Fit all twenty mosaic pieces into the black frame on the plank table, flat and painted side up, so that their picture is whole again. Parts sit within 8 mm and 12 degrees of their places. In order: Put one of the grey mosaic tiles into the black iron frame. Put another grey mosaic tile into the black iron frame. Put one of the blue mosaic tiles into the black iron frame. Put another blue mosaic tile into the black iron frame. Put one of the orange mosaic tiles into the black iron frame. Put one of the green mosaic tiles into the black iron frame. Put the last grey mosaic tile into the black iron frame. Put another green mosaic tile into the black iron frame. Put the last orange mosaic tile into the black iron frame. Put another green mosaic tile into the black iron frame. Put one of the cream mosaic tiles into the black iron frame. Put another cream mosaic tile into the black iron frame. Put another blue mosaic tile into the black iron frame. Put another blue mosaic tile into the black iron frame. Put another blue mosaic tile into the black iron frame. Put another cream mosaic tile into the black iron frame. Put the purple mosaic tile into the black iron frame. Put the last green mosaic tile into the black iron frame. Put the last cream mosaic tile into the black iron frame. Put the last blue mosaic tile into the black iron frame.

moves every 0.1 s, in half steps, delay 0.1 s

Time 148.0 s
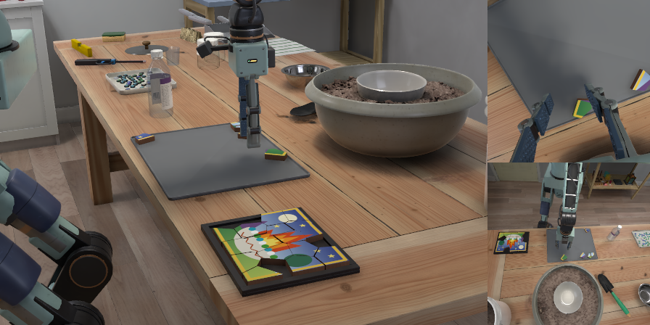C521 R500608578500600499470501596060e453466562

R500512621502440499500
R499514611502444499500
R500516596500452500500
R501516574500464500500
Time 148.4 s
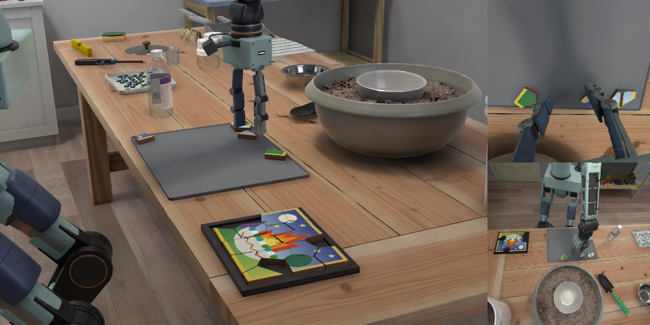C521 R500611601500600499434501575060e454474572

R500516549502476499500
R500512525502488499500
R501506510502496499500
hold
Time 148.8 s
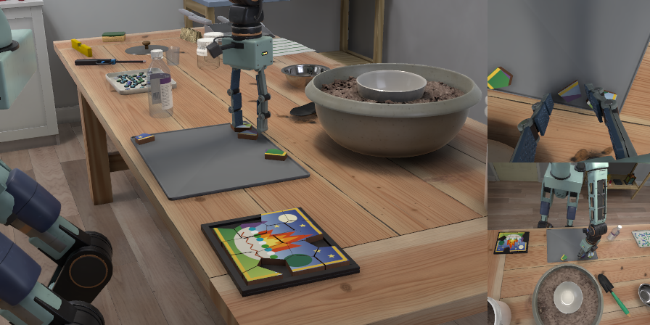C521 R500614609500600500426500567060e454478575

hold
hold
R500508500
R502516499
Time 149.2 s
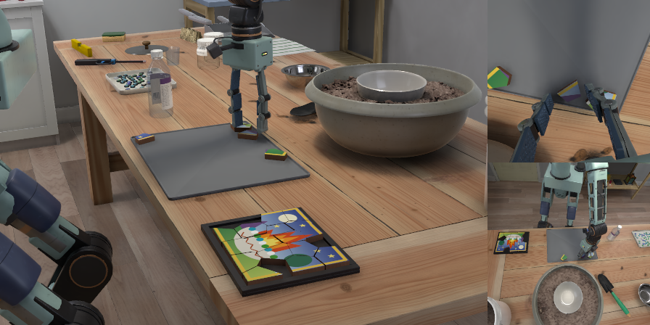C521 R500614609500600500426500567060e455478575

R501516497
R501512497500500500474
hold
hold
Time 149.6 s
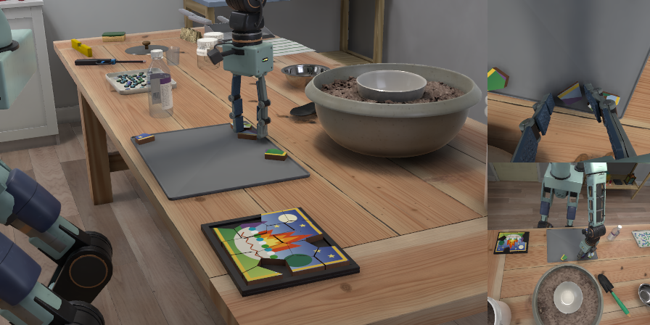C521 R501617608500600500426500567046e456480575

hold
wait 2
R500498500500500500492
R501486502
R499472498
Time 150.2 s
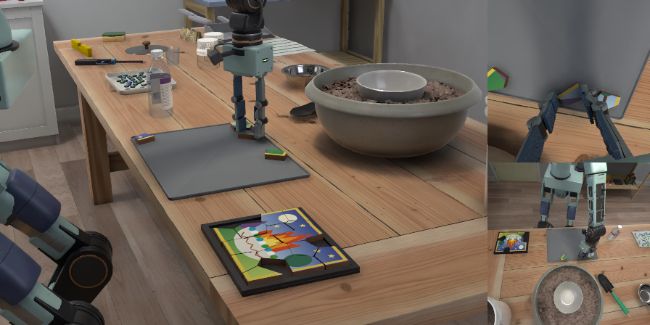C521 R501617608500600500426500567041e455479575

R498470488500508500500
R499476473500518500500e489476493
R499480449501532502500
R499480426501546502500
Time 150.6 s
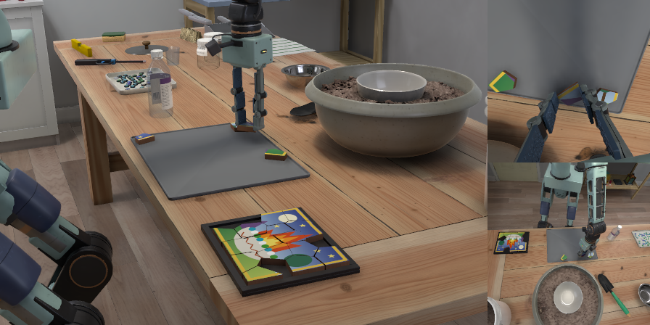C521 R500611604500600500432500573041e453473573

R498482405500560500500
R497486397498568501500
R498488393498570501500
R499490388498572501500
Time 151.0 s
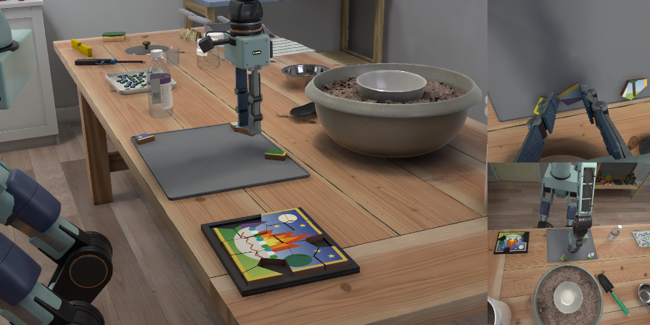C521 R500607584500600500472500596041e452466564

R499492388500572500500
R497494389500572500500
R497496389498572501500
R497500389498572501500
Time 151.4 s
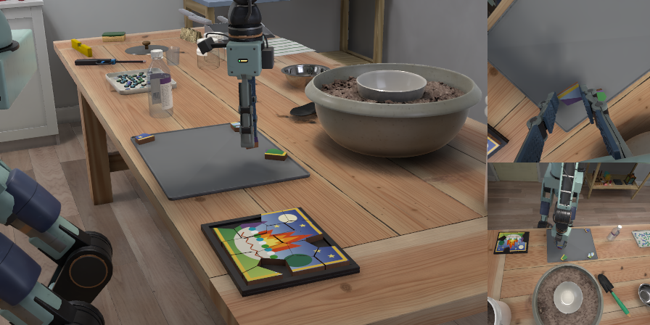C521 R499606560500600501526499597041e452462555

R497502389500572500500
R499502388500572500500
R497504391498570501500
R497506391498570501500
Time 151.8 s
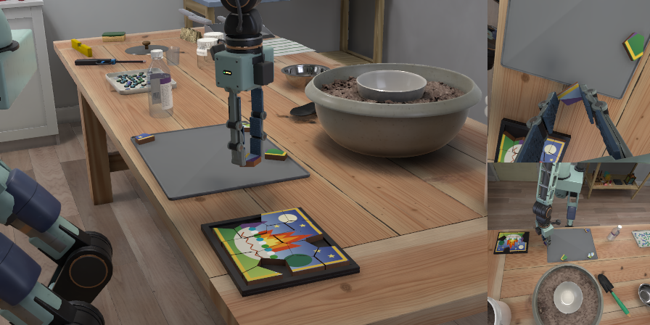C521 R499606536500600500572500569041e455462546

R497510391500570500500
R496514393499568498500
R498516405497562499500
R498516422498552501500
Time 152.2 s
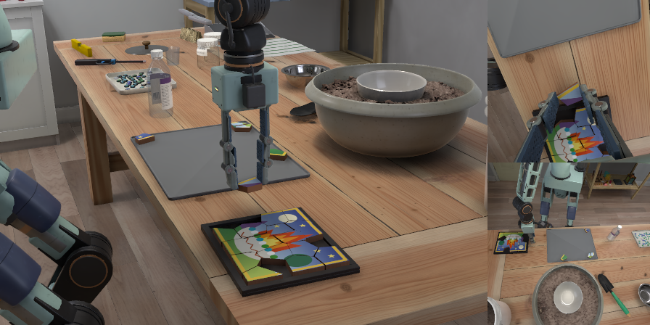C521 R498609512500600500597500524041e459466537

R499518443500536500500
R499518466499520498500
R501510485497510499500
hold
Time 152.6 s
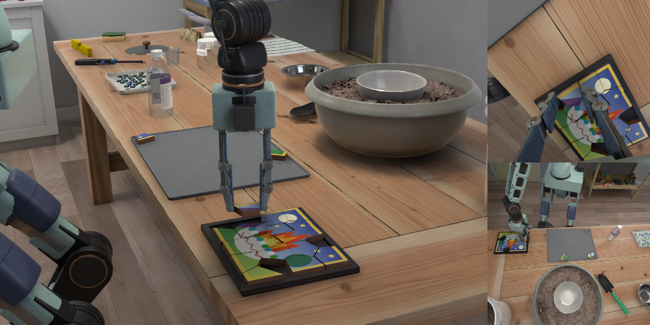C521 R498613502500600500600500499041e461469533

R500500500500500500500
hold
hold
hold
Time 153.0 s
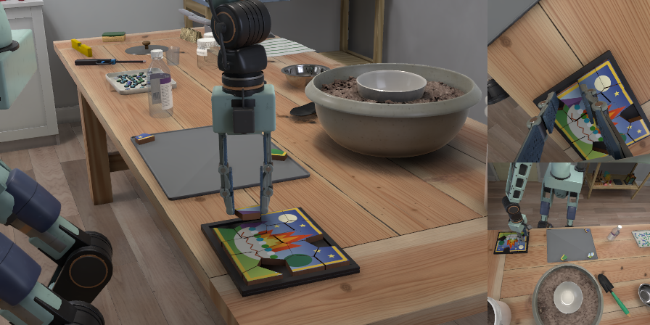C521 R498613502500600500600500499041e461469532

R500502500
R499504503
R499506503
R500508500
R502508499
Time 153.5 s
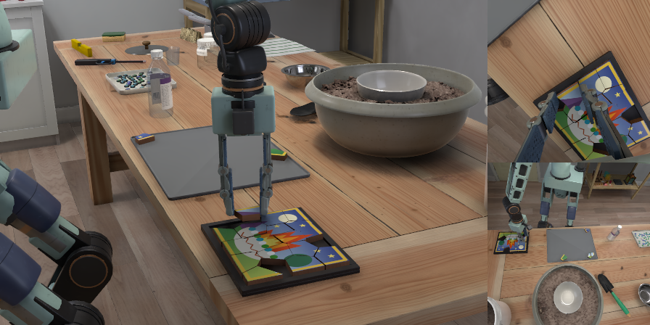C521 R498614502500600500600500499041e462470532

R500508500
R500508500
R500508500
hold
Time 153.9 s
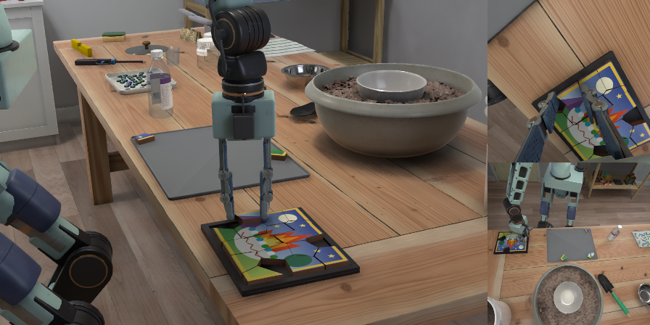C521 R498616502500600500600500499041e463472532

hold
hold
R498500501500500500517
hold
hold
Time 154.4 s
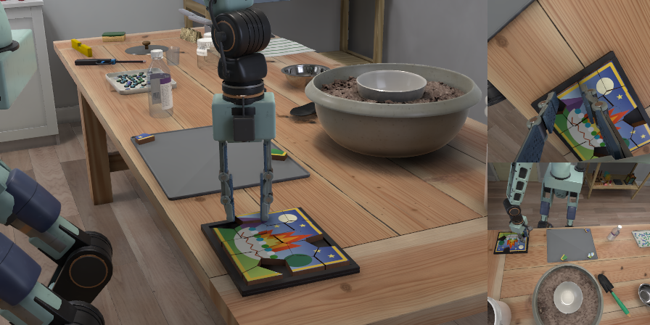C521 R498616502500600500600500499043e463472532

hold
hold
hold
R500494500
R500482500
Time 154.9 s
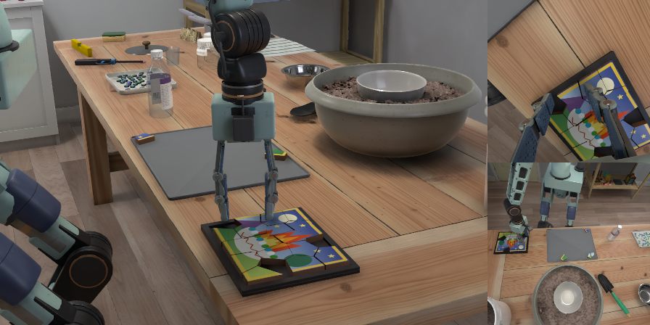C521 R498616502500600500600500499058e462471532

R503474508500496500500
R505474521500490500500
R508478542500482500496
R513482566500470500500
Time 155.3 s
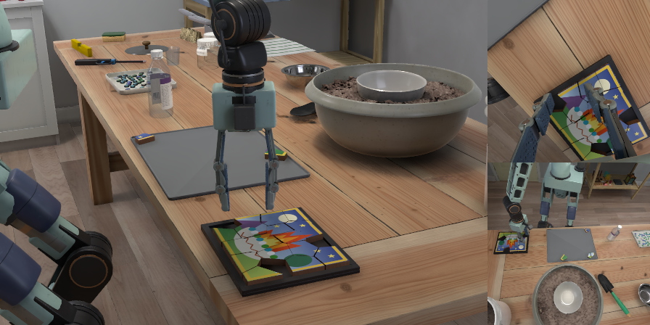C521 R499611505500600500600500504058e460467535

R517484590500458500500
R521488607501450502500
R522492617501446502500
R523496619500446500500
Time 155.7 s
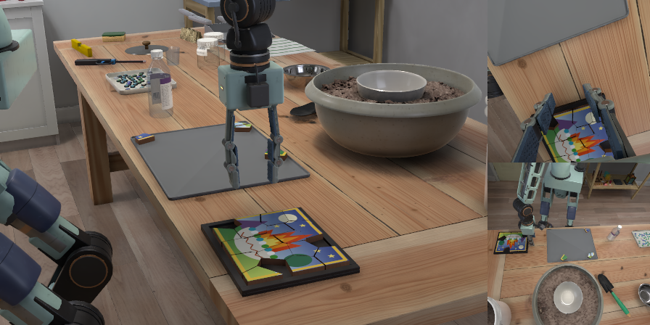C521 R502608525500600500593500536054e457465547

R523498619500444500500
R523502619500444500500
R523508619502446499500
R521512620502446499500
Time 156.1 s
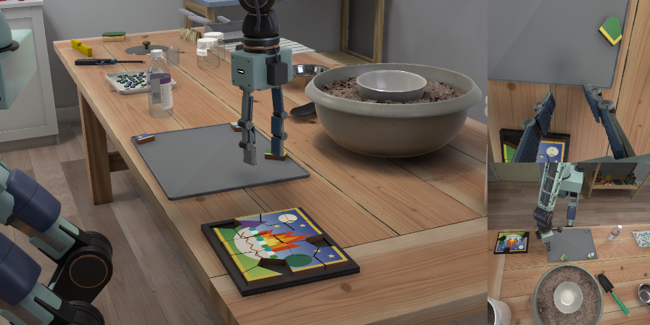C521 R507607551500600500570500571054e456468558

R520516612500448500500
R518518598500454500500
R513520574502466499500
R510520547502478499500
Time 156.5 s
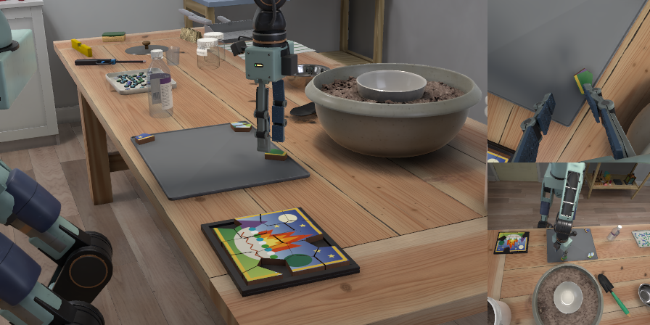C521 R511611574500600499540501592054e457474567

R507516525502488499500
R501508510
hold
hold
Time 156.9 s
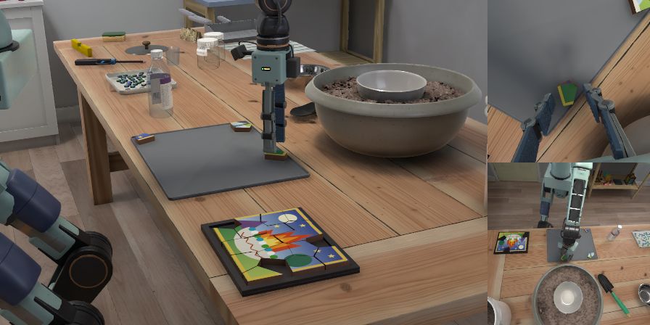C521 R512614579500600500533500594054e457476568

hold
R500508500
R500518500
R500520500
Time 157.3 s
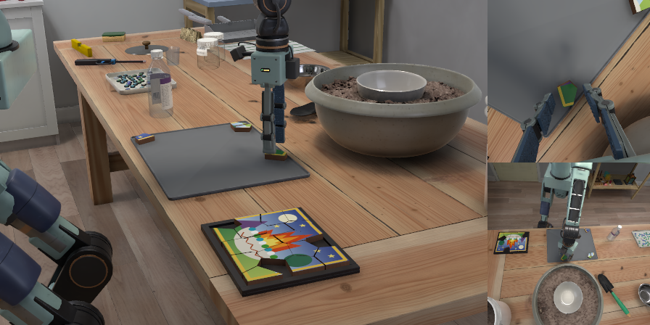C521 R512616579500600500533500594054e458478568

R500512500500500500474
hold
R499502498
hold
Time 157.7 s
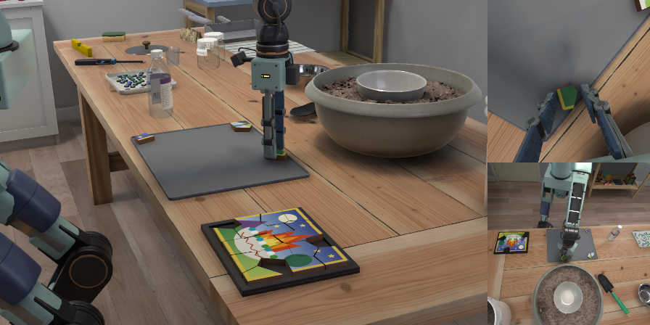C521 R512617579500600500533500594035e459479568

hold
hold
R500498500500500500492
R500486500
R500474500
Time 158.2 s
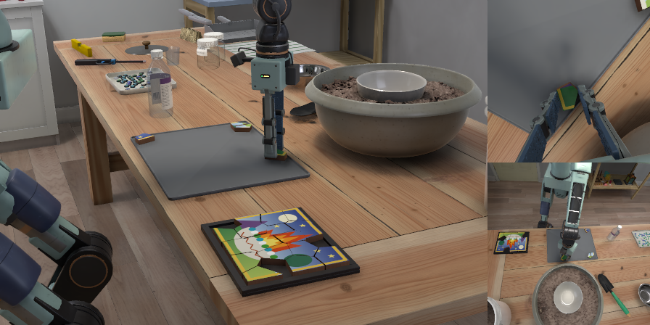C521 R512616578500600500533500594035e458478568

R499472492500508500500
R495478480500518500500
R492480465500530500500
R486480450500542500500
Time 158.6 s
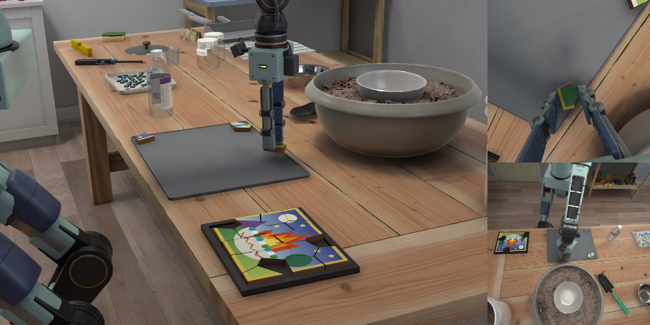C521 R511611574500600500545500589035e456473567

R484482438500554500500e488476491
R481484428498562501500
R480488424498566501500
R479490423500566500500
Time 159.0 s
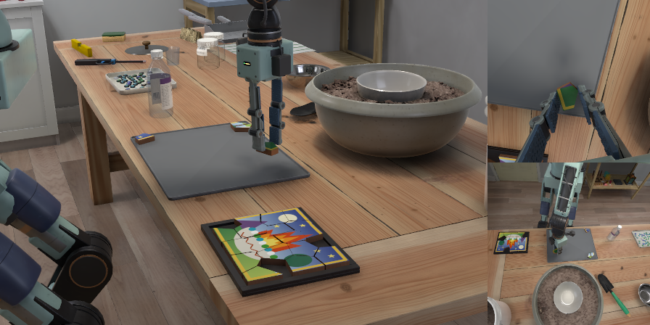C521 R507607560500600500579500561035e454468564

R480492424500566500500
R480494426500566500500
R480496424499566503500
R480498424498564501500
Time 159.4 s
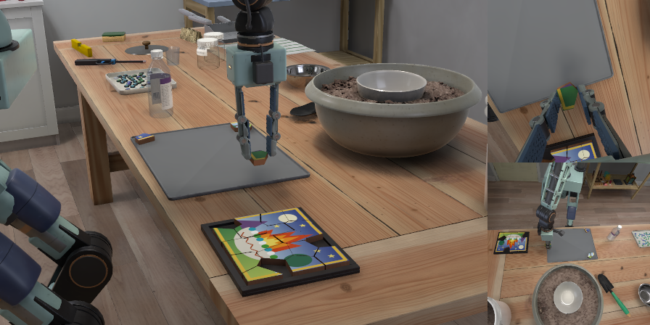C521 R503606543500600500599500515035e454465559

R480500424500564500500
R478500425500566500500
R480500424500564500500
R478502427498564501500
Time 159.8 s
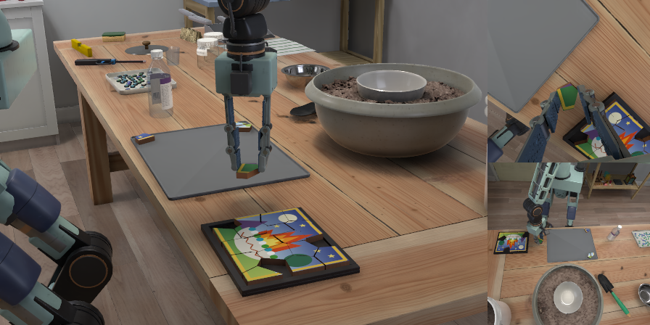C521 R498606527500600501594500467035e455465554

R479506423498566501500
R479508423498566501500
R480510424499564498500
R478512427499564498500
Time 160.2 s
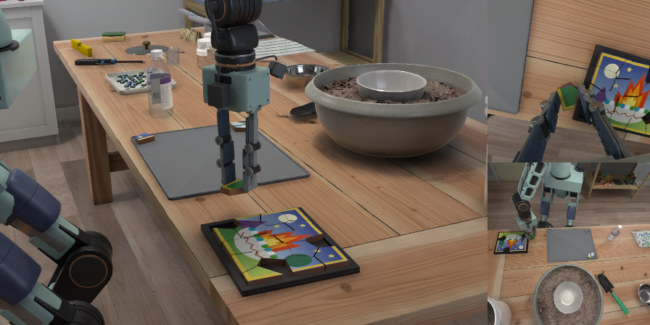C521 R494608510500600500567500425035e458467548

R481514435500558500500
R486516448500546500500
R490518461498534501500
R493516475498520501500
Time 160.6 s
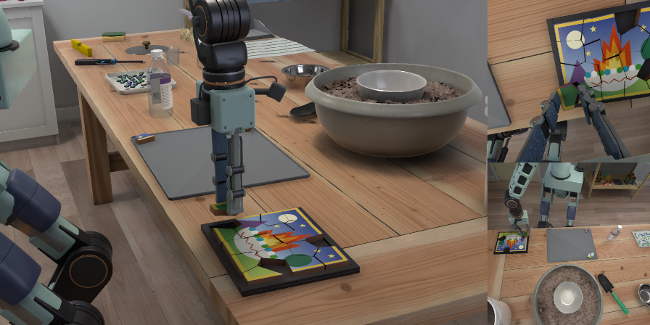C521 R491611499500600500536500407035e462471543

R496510489500510500500
hold
hold
hold
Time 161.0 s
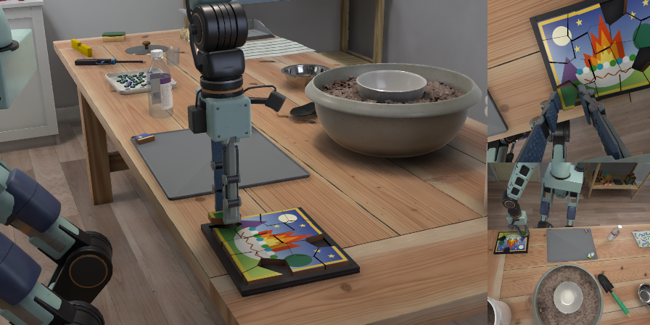C521 R490613497500600500531500405035e463472541

hold
R500500500
R500502500
R501504502
R501506502
R500508500
